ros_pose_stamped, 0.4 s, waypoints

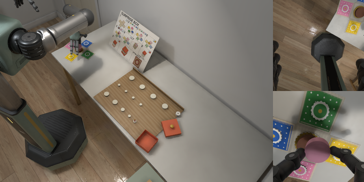R 534 -81 80, -1 -1 -100, -97 -25 1, 39, tips 0 -31 145, 23 90 139, 0 26 146, -23 94 137. L 449 184 396, 0 0 -100, 0 -100 0, 126, tips 0 76 145, 23 -74 147, 0 -74 147, -23 -74 147. Base. Camera -424 -1011 1252, 53 23 -82, 42 -91 1
right_pose: {position: {x: 0.5337, y: -0.0809, z: 0.0796}, orientation: {x: 0.792, y: -0.611, z: -0.001, w: 0.006}}
right_gripper: {position: 0.0392}
right_thumb: {thumb_x: 0.0000, thumb_y: -0.0309, thumb_z: 0.1449}
right_index: {index_x: 0.0230, index_y: 0.0904, index_z: 0.1386}
right_middle: {middle_x: 0.0000, middle_y: 0.0261, middle_z: 0.1463}
right_ring: {ring_x: -0.0230, ring_y: 0.0937, ring_z: 0.1367}
left_pose: {position: {x: 0.4492, y: 0.1845, z: 0.3957}, orientation: {x: 1.000, y: 0.000, z: -0.001, w: 0.000}}
left_gripper: {position: 0.1261}
left_thumb: {thumb_x: 0.0000, thumb_y: 0.0757, thumb_z: 0.1449}
left_index: {index_x: 0.0230, index_y: -0.0741, index_z: 0.1465}
left_middle: {middle_x: 0.0000, middle_y: -0.0741, middle_z: 0.1465}
left_ring: {ring_x: -0.0230, ring_y: -0.0741, ring_z: 0.1465}
base: {forward: 0.0000, left: 0.0000, turn_left: 0.000}

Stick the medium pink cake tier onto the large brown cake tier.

right_pose: {position: {x: 0.5529, y: -0.0524, z: 0.0642}, orientation: {x: 0.796, y: -0.605, z: 0.001, w: 0.002}}
right_gripper: {position: 0.0237}
right_thumb: {thumb_x: 0.0000, thumb_y: -0.0267, thumb_z: 0.1441}
right_index: {index_x: 0.0230, index_y: 0.0903, index_z: 0.1386}
right_middle: {middle_x: 0.0000, middle_y: 0.0206, middle_z: 0.1449}
right_ring: {ring_x: -0.0230, ring_y: 0.0948, ring_z: 0.1361}
left_pose: {position: {x: 0.4492, y: 0.1842, z: 0.3958}, orientation: {x: 1.000, y: 0.000, z: -0.002, w: 0.000}}
base: {forward: 0.0002, left: 0.0000, turn_left: 0.000}
